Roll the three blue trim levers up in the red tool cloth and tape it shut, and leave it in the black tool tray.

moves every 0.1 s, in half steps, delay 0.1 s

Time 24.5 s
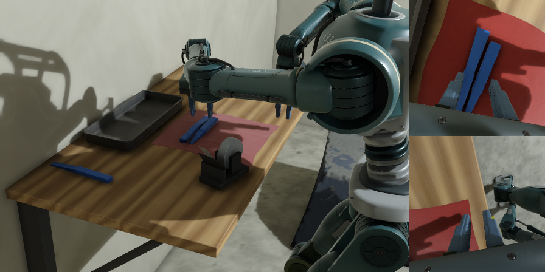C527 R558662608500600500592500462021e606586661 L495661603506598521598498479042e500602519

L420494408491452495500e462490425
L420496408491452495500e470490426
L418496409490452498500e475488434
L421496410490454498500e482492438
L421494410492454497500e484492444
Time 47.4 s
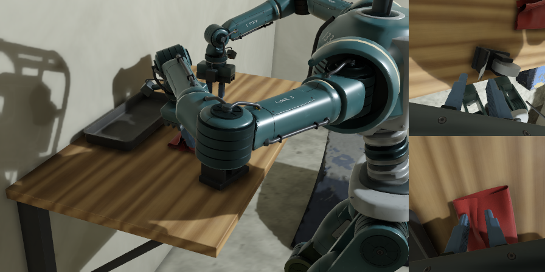C527 R505662627500600500592500462022e571583652 L494635514523593530557463573032e506590427

R436506410e420502441
R445512419
R456522434
R477530462
R496534486
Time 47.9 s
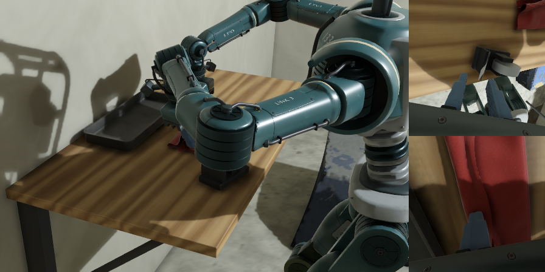C527 R489665604501600500592500461000e552585637 L494636514523593530557463573032e506590427

R511522495
R519508494
R525508491
R525508493
R525508493
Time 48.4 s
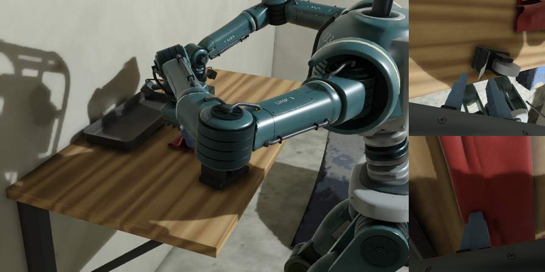C527 R492668600499600500592501461000e552587637 L494636514523593530557463573032e506590427

R525506491
R516494493
R507480497
R501468497
R498466496 L500498500
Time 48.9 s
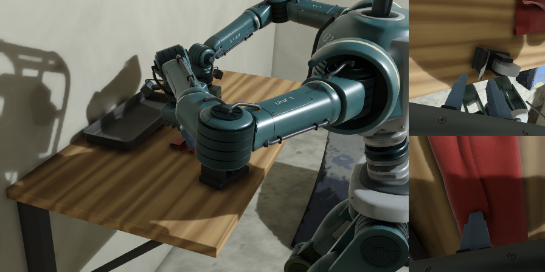C527 R495667599500600500592500462000e553585638 L494636514523593530557463573032e506590427

R499478498
hold
hold
hold
R478502479
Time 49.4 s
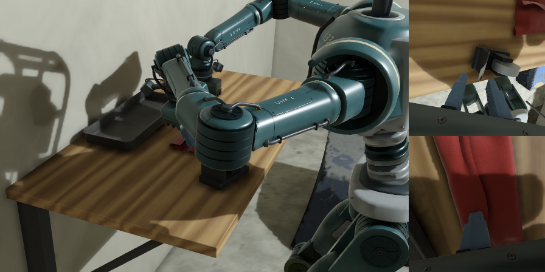C527 R495662598500600500592500462000e554583639 L494635514523593530557463573032e506590427

R454502459
R443502451
R447504454
R460514463
R473526475
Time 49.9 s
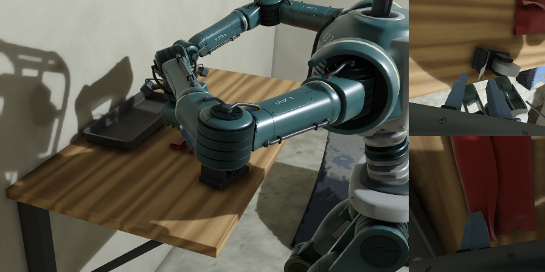C527 R483663587500600500592500462000e543587626 L494635514523593530557463573032e506590427

R488534488
R500532496
R509520496e497502499
R513506494
R517508495
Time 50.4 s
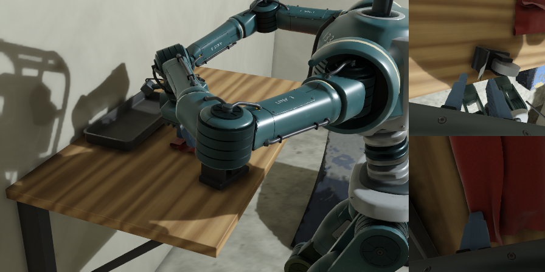C527 R482668584500600500592500462000e541589624 L495635514523593530557463573032e506590427

R517506495
R521502493
R525498491
R528498490
R530498489
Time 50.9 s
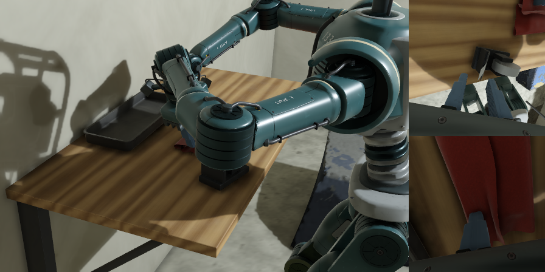C527 R487668583500600500592500462000e543588625 L494635514523593530557462573032e506590427

R529498487
R528496490
R525476502
R524458520500500500540
R531462552500500500540
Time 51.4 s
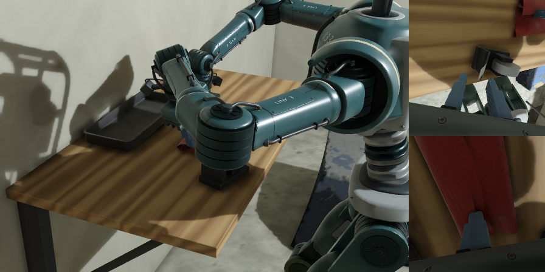C527 R495663582500600500592501462000e547583631 L494635514523593530557462573032e506590427

R542480580500500500540
R546494595499500498540
R548498599499500498540e572490560
R549498601500500500534
R549500601
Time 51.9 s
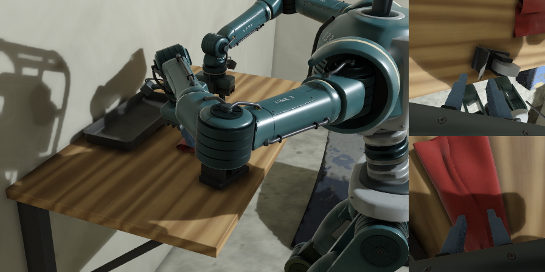C527 R507660607499600500592500462044e566580648 L494635514523593530557462573032e506590427

R548500599
R545500598
R546500600
R545500592e569502522
R528500560
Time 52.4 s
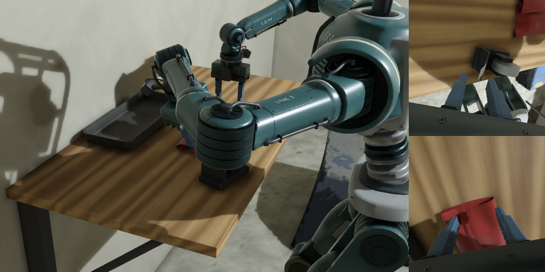C527 R520660634500600500592500462060e587581658 L494635514523593530557462573032e506590427

hold
R500500500502500499500
hold
L500502500
L503514503
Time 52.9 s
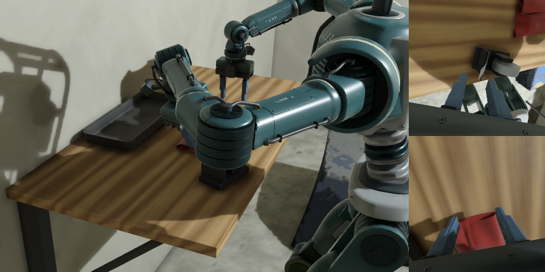C527 R521660637500600500592500462060e589581658 L494635514523593530557463573032e506589427

L504528505500502500500
L507534506500504500500
L507534506500504500500
L507532506
L505530507500502500468
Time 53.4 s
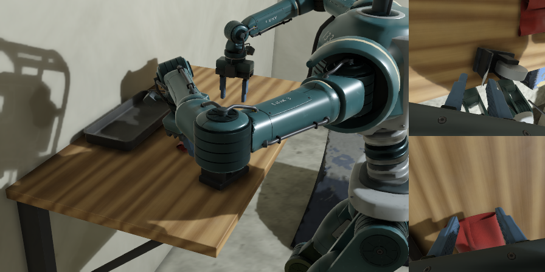C527 R521660637500600500592500462060e589581658 L496643516524593529559463572032e505592428

L508516508
L509502511
L510494513
L509494511
L506496508
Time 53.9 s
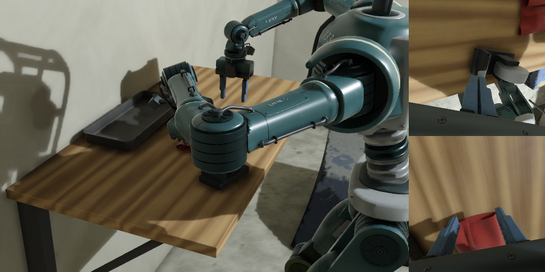C527 R521660637500600500592500462060e589581658 L498645519524593529559463571002e504593430

hold
L501498502
hold
hold
hold
L504498505482500514500
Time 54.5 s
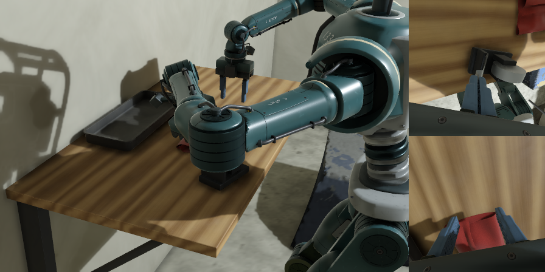C527 R521660637500600500592500462060e589581658 L499645519524593529559463571002e503593430

L508496509465502529500
L511496515460500533500e450470581
L514496516463500534500
R500500500 L514496518463500534500
L515498520464500531500
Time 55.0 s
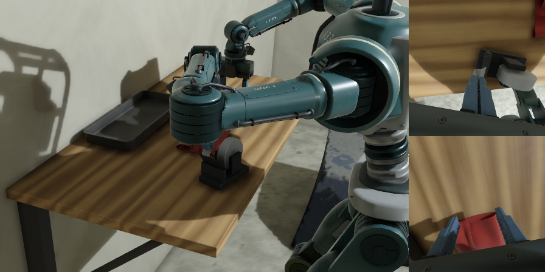C527 R521660637500600500592500462060e589581658 L501644522502600502564497577002e494588446

L516498521468500527500
L515498520477500521500e486478587
L517498519481500517500e495468583
L517496519482500514500e501458576
L514488516485500511500e507454567
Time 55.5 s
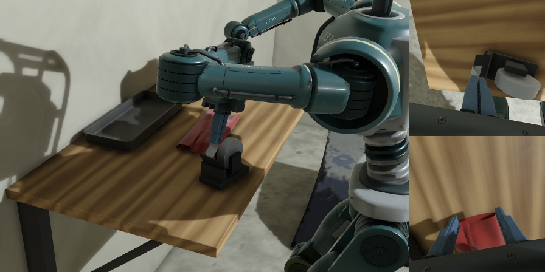C527 R521660637500600500592500462060e589581658 L506644528479595476560532573002e488581473

L510478513490500507500e509456546
L503460503498500501500e509458505
L497444499507502495500
L495442504510506487500
L495452518510514483500
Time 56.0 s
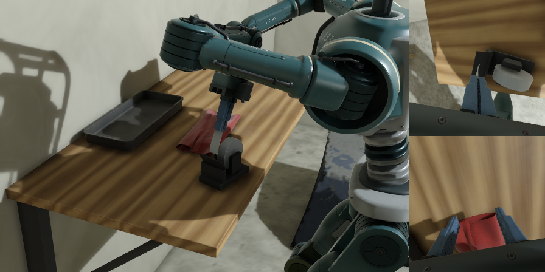C527 R521660637500600500592500462060e589582658 L507634530476593472560537571001e490569477

L499472548508530474500
L503492575508544468500
L505502585509550466500
L505504585509552466500
L507502585509552466500
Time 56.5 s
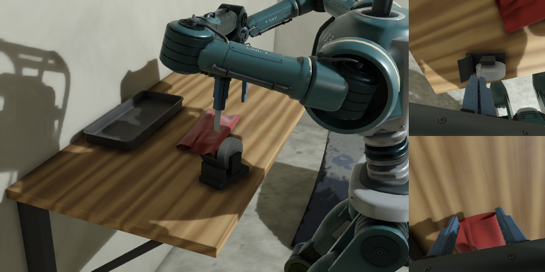C527 R521660637500600500592500462060e589582658 L508629544493598484585515551001e489572482

L507500585509552466500e504526559
L507500585509552466500e509526564
L508502582509552466500e514532571
L507500580509552466500e520532576
L505502576509550466500e528526579
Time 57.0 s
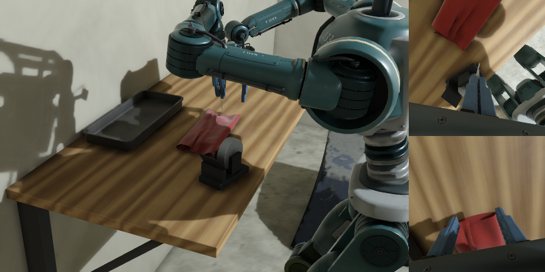C527 R521660637500600500592500462060e589581658 L509629570522597488598478499001e492582503

L505512570510548467500
L503526557509544472500
L502548539506526484500
L501568522502508495500
L500578509
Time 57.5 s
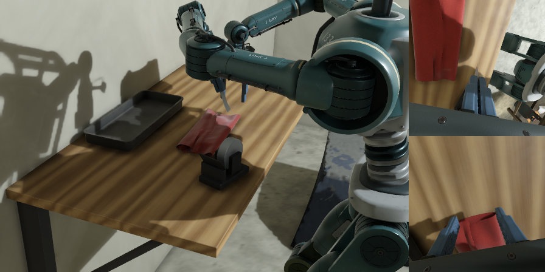C527 R521660637500600500592500462060e589582658 L510636585540590484583457465001e500592520

L498574501
L497546499501500502500
L499516498
L500500500
hold
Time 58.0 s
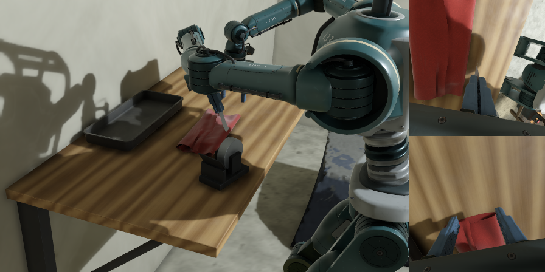C527 R521660637500600500592500462060e589582658 L510649585539591484584458465001e500597520

hold
L500500500 B501498500
B506492500
B512484500
B516477499
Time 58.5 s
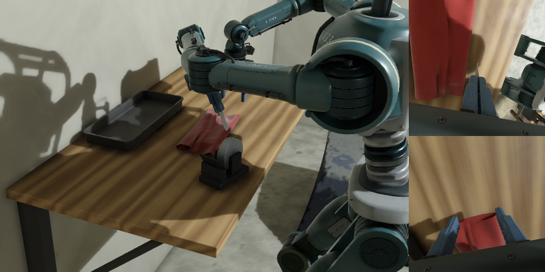C527 R521660638500600501592500462060e589582660 L510649587539591484584458465001e500597521

B517475499
B515478500
B510485500
hold
hold
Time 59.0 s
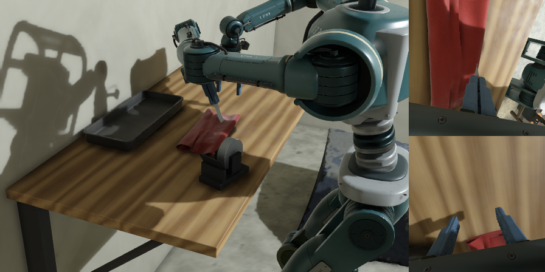C527 R518661653500600500592500461060e586582674 L507649601539591484584458465001e497597536

hold
hold
hold
hold
hold
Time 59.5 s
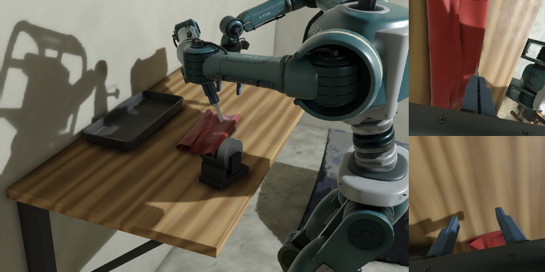C527 R518660652500600500592500461060e586582674 L507649601539591484584458465001e497597535

L502516499
L504534500
L503540501501500502500
L496538502503500507500
L487534506506502515500
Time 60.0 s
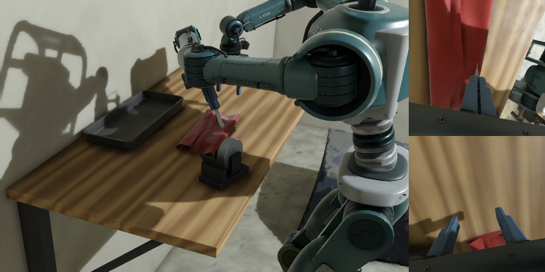C527 R518660652500600500592500461060e586582674 L507655601539591484584458465001e497600535

L480532509509500520500
L482530508511500526500
L484528507513500529500
L485526505514500531500
L489522505514500531500e488486483
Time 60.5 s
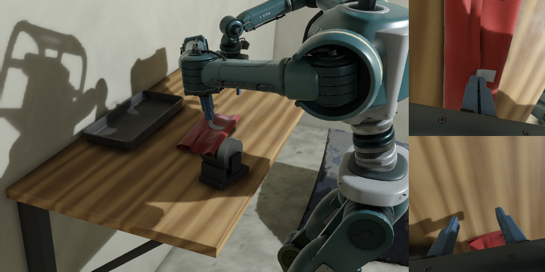C527 R518660652500600500592500461060e586582674 L503664603516598493591482462001e495601531

L493520503514500531500
L495518502513500529500
L496514502510500522500
L498510501507500516500
L502510499506500513500
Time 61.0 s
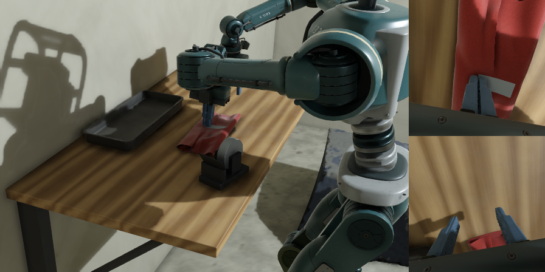C527 R518660652500600500592500461060e586581674 L501668603491600504592510462001e493599529

L499514498505500511540
L492514501502500505540
L485514505499500503540
L481512506498500501540
L481510506498500501540
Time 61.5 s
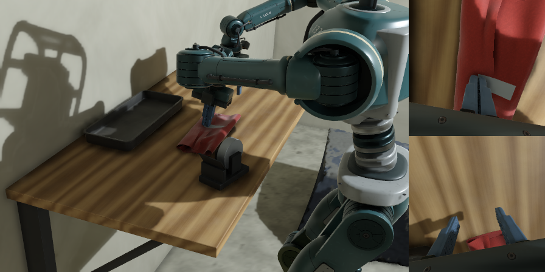C527 R519660652500600500592500461060e586582674 L500668604484598507591517462001e493598529

L481510506500500500540
L485510505500500500538
hold
hold
hold
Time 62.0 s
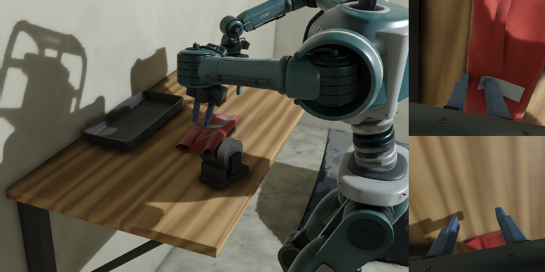C527 R518660652500600500592500461060e586582674 L496667606484598507591518462037e493598529

hold
hold
L503488497
L501464497
L487458506
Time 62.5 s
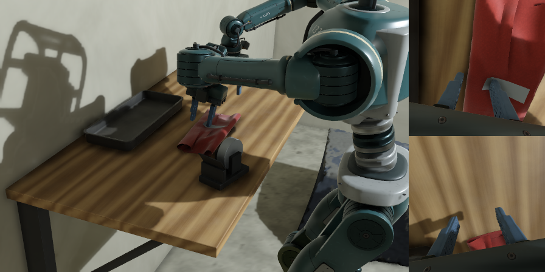C527 R518660652500600500592500461060e586582674 L497666605484599507591517462044e493598529

L480472509
L484502507e502496505
L495530502e504508509
L498540501
L498534501
